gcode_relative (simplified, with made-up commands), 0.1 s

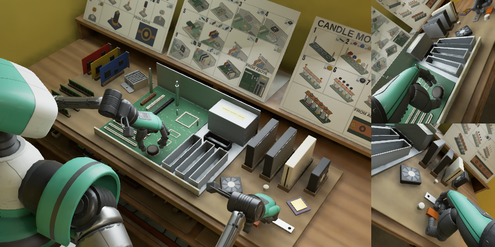R 358 -504 14, 0 -1 -100, 99 -16 0, 14, tips 17 27 107, 17 67 107, 6 44 74, -10 40 66, -22 39 60. L 445 -131 54, 2 1 -100, -77 64 -1, 38, tips 14 -20 125, 23 -73 125, 6 -74 125, -10 -41 60, -22 -40 55. Base. Camera -352 -671 1026, 65 35 -68, 47 -88 0

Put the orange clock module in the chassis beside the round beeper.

T2 G91 G1 X0.3 Y0.1 Z2.2 A0.0 B0.0 C0.0 S39.4
T2 M100 (ring) 0.0 -0.5 2.3
T2 M100 (little) 0.5 0.1 1.4
